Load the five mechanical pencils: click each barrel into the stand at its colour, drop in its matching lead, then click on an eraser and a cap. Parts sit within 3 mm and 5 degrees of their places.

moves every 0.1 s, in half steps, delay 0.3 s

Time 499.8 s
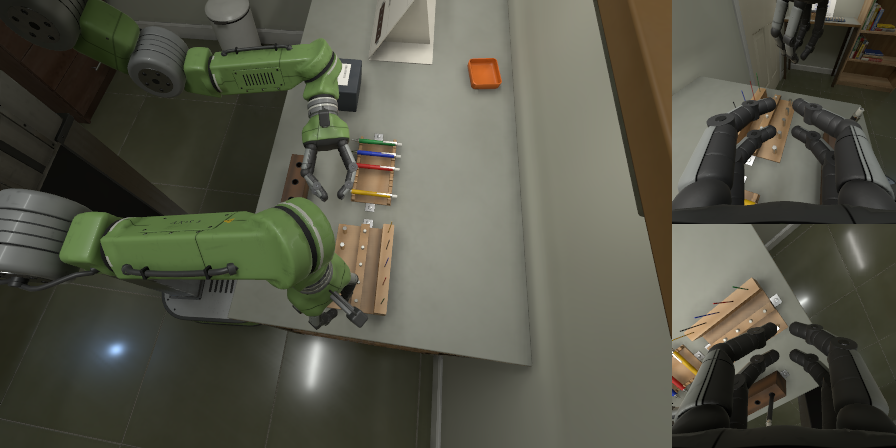C568 R491637273510599491433500426012t518485646i518514647m482514647r482486647e407582284 L495638327509547412401501490018t519516646i518483647m482483646r482517647e412607384

L534512544547460511500
L532510543545458512500
L530512543543458516500
L528516542540456519500
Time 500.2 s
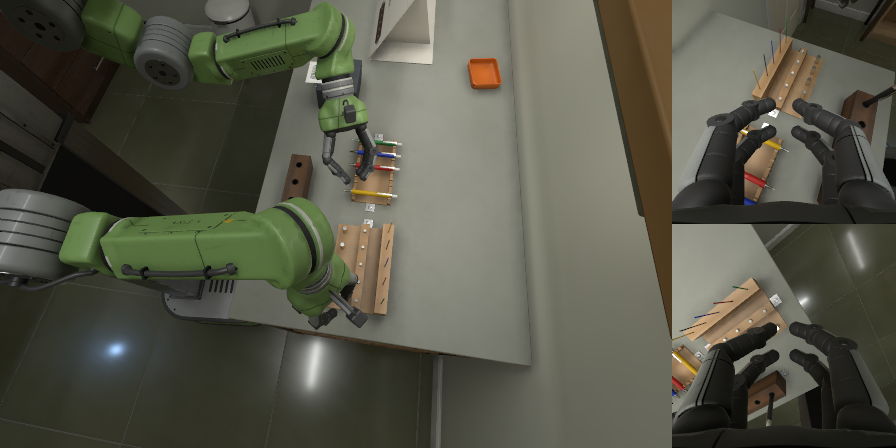C568 R490637273510599491433500426012t518485646i518514647m482514647r482486647e407582284 L504641339518576438404499471018t519516646i518483647m482483646r482517647e416603382

L528518542536454522500
L528522542533454525500
L528524542530454526500
L527526544528452527500
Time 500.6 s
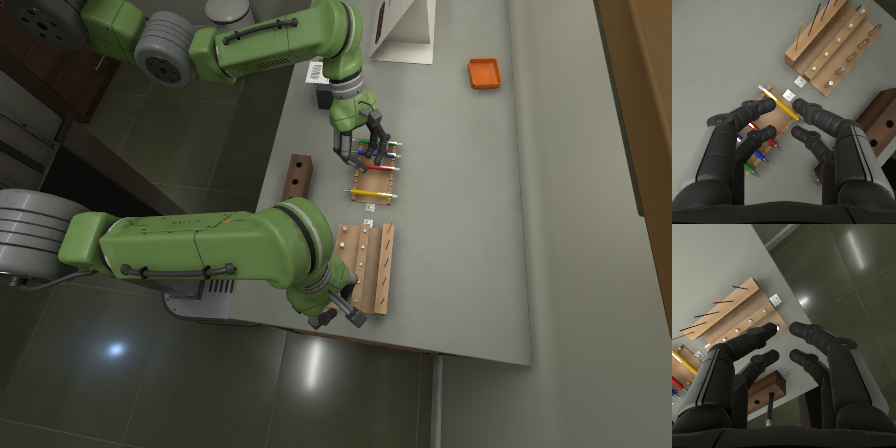C568 R490637273510599491433500426012t518485646i518514647m482514647r482486647e407582284 L511644349521592468418499443018t519516646i518483647m482483646r482517647e422599379

L527530544525452528500
L527536546522450526500
L524546547514448519500
L520554545506448511500
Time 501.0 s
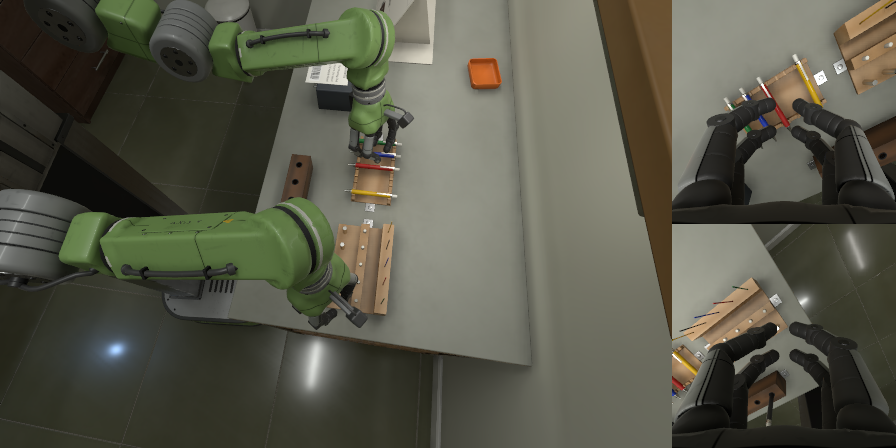C568 R490637273510599491433500426012t518485646i518514647m482514647r482486647e407582284 L517650359509599492442499419018t519516646i518483647m482483646r482517647e435591376

L514562534501454503500
L508562523500462500500
L501554509501478498500
L497538501
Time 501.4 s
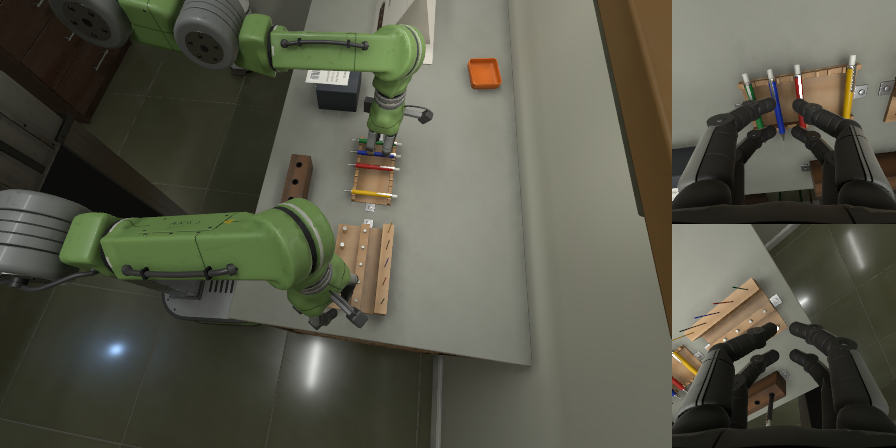C568 R491637273510599491433500426012t518485646i518514647m482514647r482486647e407582284 L522661368499600500474500403018t519516646i518483647m482483646r482517647e446587377

L496526498499498497500
L496518498
L498510499
hold
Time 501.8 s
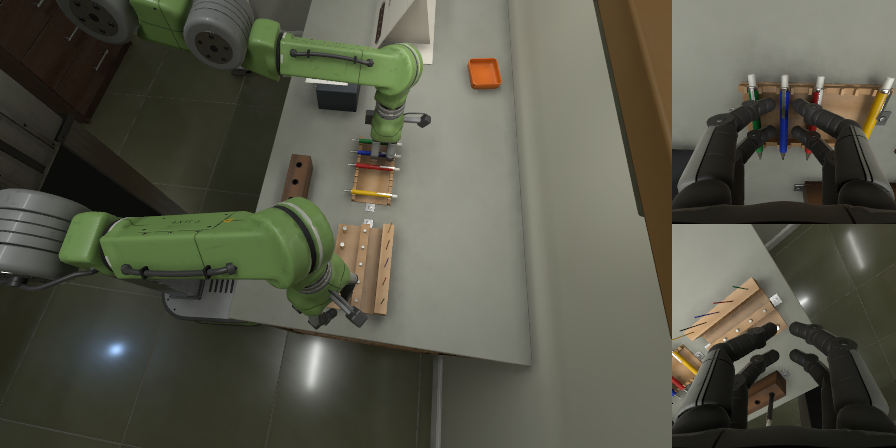C568 R490637273510599491433500426012t518485646i518514647m482514647r482486647e407582284 L522670369499600500484500401018t519516646i518483647m482483646r482517647e448589377

L497500501
hold
hold
hold
